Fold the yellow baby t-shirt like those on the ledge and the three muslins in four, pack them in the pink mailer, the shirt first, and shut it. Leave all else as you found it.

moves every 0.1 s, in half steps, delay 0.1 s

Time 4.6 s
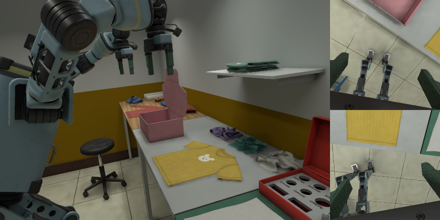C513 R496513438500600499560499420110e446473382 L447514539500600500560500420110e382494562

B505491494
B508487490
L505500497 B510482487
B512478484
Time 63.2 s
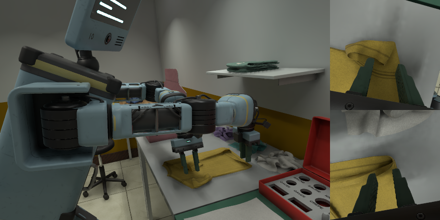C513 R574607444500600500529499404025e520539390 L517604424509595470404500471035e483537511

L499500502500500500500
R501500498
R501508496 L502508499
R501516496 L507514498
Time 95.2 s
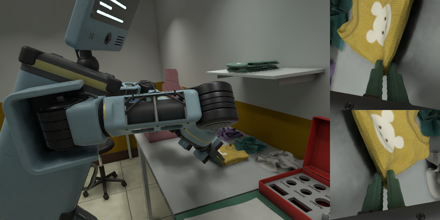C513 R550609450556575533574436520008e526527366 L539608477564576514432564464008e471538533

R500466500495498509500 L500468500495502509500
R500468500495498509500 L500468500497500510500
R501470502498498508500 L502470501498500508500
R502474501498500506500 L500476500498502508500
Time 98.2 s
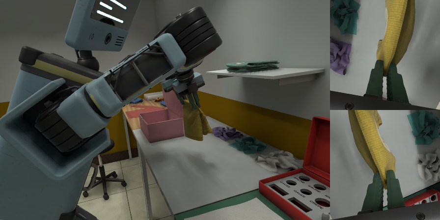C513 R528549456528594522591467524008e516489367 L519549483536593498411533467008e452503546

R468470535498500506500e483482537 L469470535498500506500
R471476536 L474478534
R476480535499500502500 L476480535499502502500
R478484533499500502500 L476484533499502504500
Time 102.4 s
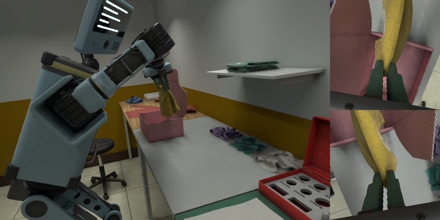C513 R500539522523595520593473524008e494484434 L491539549530595495409527469008e421504605

B500536500
B500535500
B500534500
B500532499
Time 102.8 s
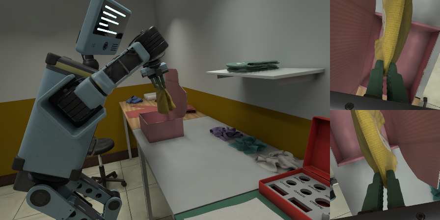C513 R495539537523595520593472523008e490484449 L486539564530595495409527469008e416504621

B500529499
B500527500
B500524500
B500521500
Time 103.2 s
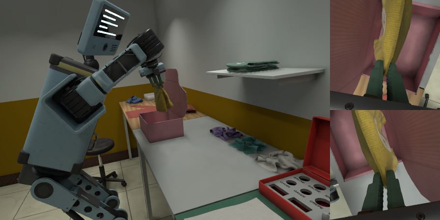C513 R491539549523595520593472523008e486484461 L482539577530595495409527469008e412504633

B500518500
B500514500
B499511500
B499508500
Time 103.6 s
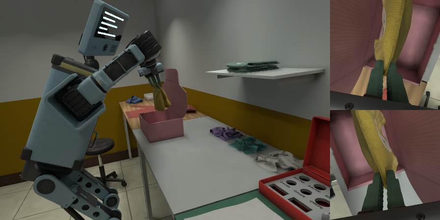C513 R489539557523595520593472523008e483484469 L480539585530595495409527469008e410504641

hold
hold
hold
hold
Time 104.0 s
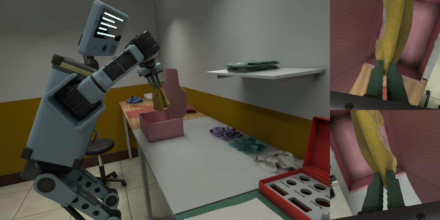C513 R488539559523595520593472523008e483484471 L479539586530595495409527469008e409504642

hold
hold
hold
hold
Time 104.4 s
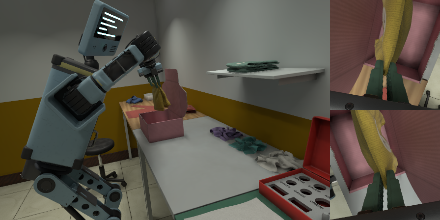C513 R488539559523595520593472523008e483484471 L479539586530595495409527469008e409504642

hold
hold
hold
hold
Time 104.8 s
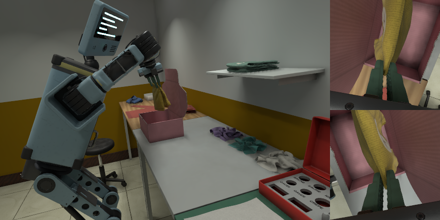C513 R488539559523595520593472523008e483484471 L479539586530595495409527469008e409504642

hold
hold
R504514501501500496500 L504514501501500496500
R508528502502502492500 L508528502502498492500
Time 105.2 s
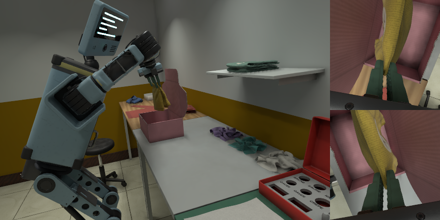C513 R488539559523595520593472523008e483484471 L479539586530595495409527469008e409504642

R510540501503502490500 L510538503503498490500
R512544501503502488500 L512544501503498488500
R514550502504502487500 L514550502504498487500
R514552502504502485500e500504506 L516552502504498485500
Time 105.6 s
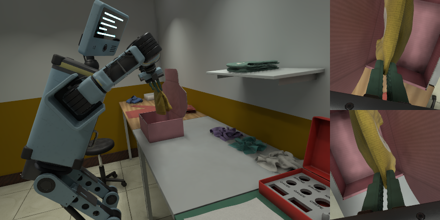C513 R490547559530593522591466522008e484486471 L481546587536593497411534469008e409507644

R516552502504502485500 L515552504505498483500
R515550504504502485500 L513552504505496483500
R513550504504502485500 L512550503504496487500e499518504
R512548503504502487500 L512546501503498488500
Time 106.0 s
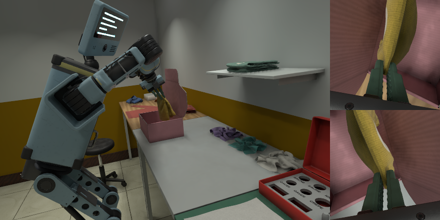C513 R493558560540588524587455519008e484488473 L484558587547588501417545468008e408513645

R512542503503502488500 L512540503503500488500
R512538501503502490500 L510538503503500488500
R510534501503502490500 L510532503503498490500
R508528502502502492500e498506514 L508528502502498492500
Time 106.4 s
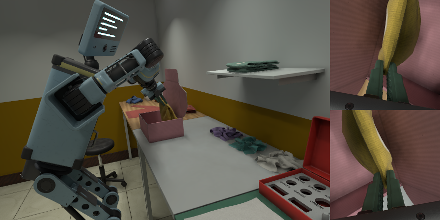C513 R496567560548584526583447517008e485492476 L487567588554584504421553469008e408517646

R508522502502500492500 L506522502502498492500
R506516502502500494500 L504516501502498494500
R502510501 L504510501501500496500
R500502500
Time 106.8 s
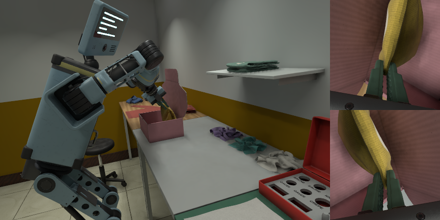C513 R497572561553580527580442516008e485493479 L488572588559581506424557469008e409520646

hold
hold
hold
hold
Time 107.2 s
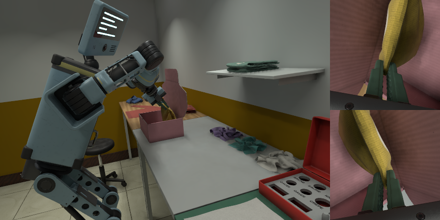C513 R497573561553580527580442516008e485493479 L488573588559580506425558469008e409520646

L499498502
hold
hold
hold
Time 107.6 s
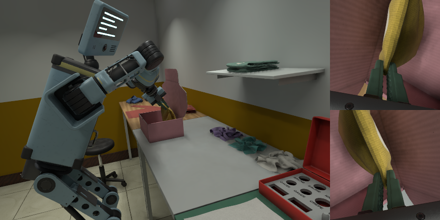C513 R497573561553580527580442516008e485493479 L488572589559580506425558469008e408520646

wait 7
R500506500 L500506500
R500512500 L500512500
R498516499 L498516499
R498518499 L498516499
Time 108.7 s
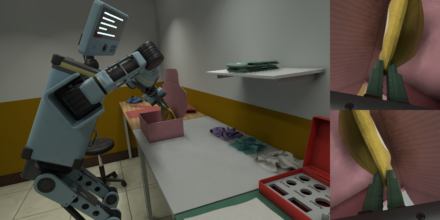C513 R497574561553580527580442516008e485494479 L488574588559580506425558469008e409521646

R496520499 L494518498
R492518498499500502500 L492520498499500504500
R481518493498500508500 L483520495498500508500
R474518491496498513500 L473518492496502513500
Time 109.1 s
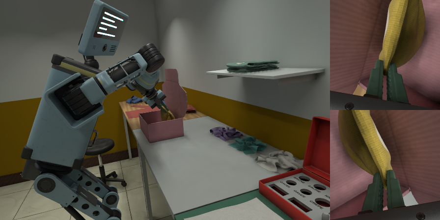C513 R496578561553581527580442516008e486496480 L487578588559581506424557469008e409523646

R467520491495498517500e503504497 L465520490495502517500
R463522490494498521500 L464522488494504521500
R461526489494496523500 L461526489493504525500e500494500
R461528489493496525500 L461528489491504525500
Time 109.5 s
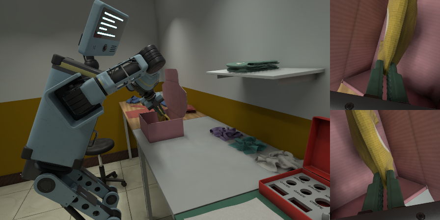C513 R490582559542587524586453519008e487498480 L481582586548588502417546469008e408524647

R461532489493496525500 L462532487493504525500
R463532490493496525500 L461534489493504525500
R463536490493496525500 L463534490493504525500
R465536490494496523500 L465536490494502523500
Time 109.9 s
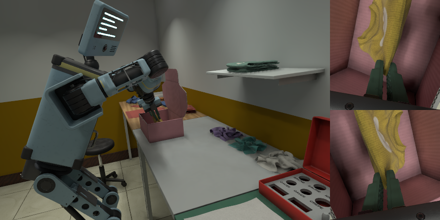C513 R481589556525595520593471523008e489504478 L472589584531595495409529469007e408524647

R469536491494498521500e508530500 L467538491494502521500
R473536492495498519500e506528500 L471536492494504521500
R477534494495498517500 L477532492495504519500
R481530495496498515500 L481530495496502515500
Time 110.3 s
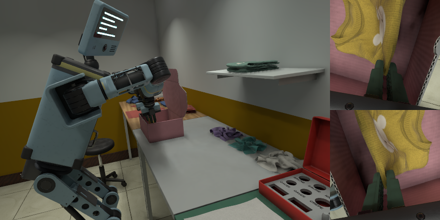C513 R475597554509598516596487526007e491511478 L465597582515598490405512470007e409526646

R487524496497498512500 L485526496497502512500
R488522497497498510500 L488522497498502508500
R492518498498498508500 L492518498498500506500
R495514496498500506500 L494514498498500506500
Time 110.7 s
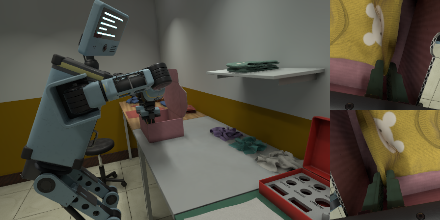C513 R471603553499599513596497528007e492517478 L462602581506599488404502471007e411529646

R499508498
R498504499 L500502500
hold
hold
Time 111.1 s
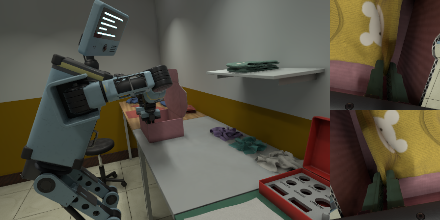C513 R471605553496599513596500528007e493519478 L461604580504599487404500471007e411530645

hold
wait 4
R506500502500500500515 L504500501500500500515
R510500503 L508500502
R510498503 L508500502
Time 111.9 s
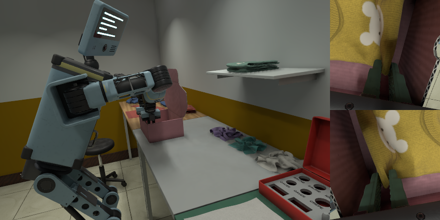C513 R471605553497599513596500528021e493519478 L462604581504599487404500471020e412530645

R506496502 L506498502
R502492501 L504490501
R500484500 L502484501
R500474500 L500474500
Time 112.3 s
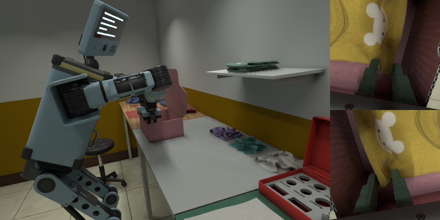C513 R472603553497599513596500528022e493519478 L463603581504599487404500471022e412530645

R500466500e497476495 L500466500e498478501
R502464501501500498500e498470493 L500466500
R502466501 L500468500501500498500
R504470501501500496500 L504470501502500494500
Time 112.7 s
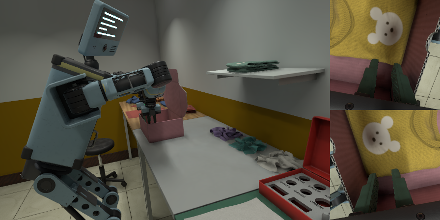C513 R472596553497599513596499528022e493514477 L463596581504599487404500471022e411526646

R508472502502500492500 L510470503502500492500
R512474503502500492500 L513472504502498492500
R513474504502502494500 L513474504502498494500
R510484503501502496500 L508486502
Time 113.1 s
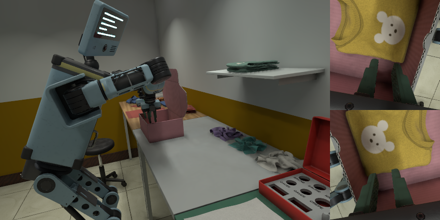C513 R474590554502599514596494528022e492510476 L465590581509599488405506470022e410524646

L504496501
hold
L500500500
hold
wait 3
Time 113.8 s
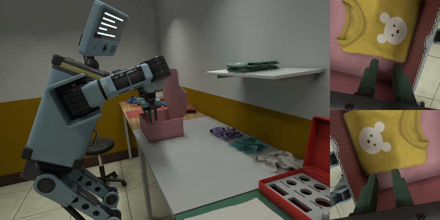C513 R475589554503599515596493527022e492509475 L466589582510599488405506471022e410523646

L498500499
hold
L500500500
hold
R500492500 L500492500
R500478500 L500480500
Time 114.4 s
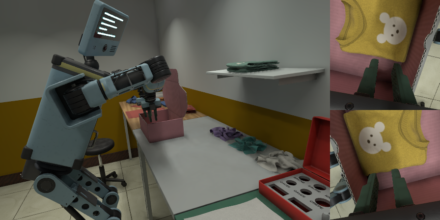C513 R475589554503599515596493527022e492509475 L466589582510599488405506470022e410523646

R501464498500500500503 L501466498501500498503
R502458494e494470490 L501458496
R502456492e496470486 L502456492e503474497
R503460490 L503460488
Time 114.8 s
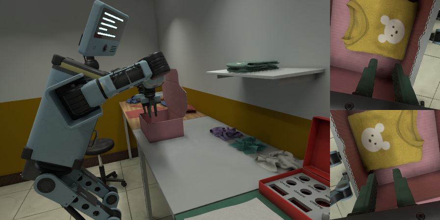C513 R475581554503599515596493527025e491505474 L466581581511599489405507470025e409521646

R505468481 L505470481499500502500
R510478465501498502500 L509478467497500503500
R516484449503498503500 L516482449496500501500
R522486429505500504500e512492418 L522486429496502501500
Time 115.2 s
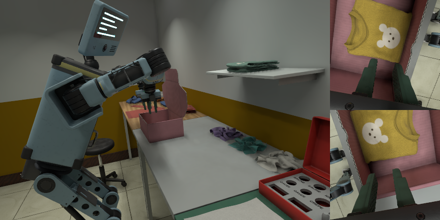C513 R477575548502599516596494528025e492501468 L467575576510599487405505470025e413516644

R523488417503500505500e510492405 L525490418496502501500
R525492411503500505500e507502400 L527494412496500501500
R526496416e502504405 L524496415496500501500
R523498425501500502500 L520498427496500501500
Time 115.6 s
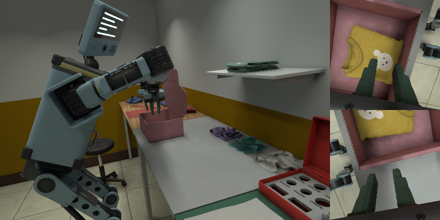C513 R482573530499598518596496527025e494501448 L473573558509598484404504471025e428514635

R514500450 L516498450
R506500477 L506500477
R501500496 L501500496
hold
